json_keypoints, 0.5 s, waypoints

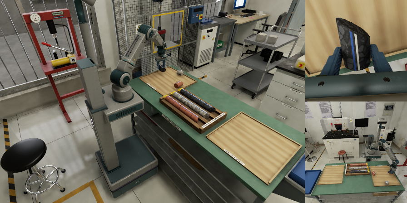R 589 255 94, 1 0 -100, -99 16 -1, 49. Base. Camera -337 -1059 886, 42 68 -60, 84 -54 -1
{"arm": {"points": [588.5, 255.1, 213.6, 623.6, 249.8, 93.8, 555.4, 261.1, 93.3]}, "base": [0.0, 0.0, 0.000]}

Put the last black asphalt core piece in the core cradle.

{"arm": {"points": [580.9, 110.2, 234.9, 603.0, 90.9, 114.9, 559.9, 129.8, 114.8]}}
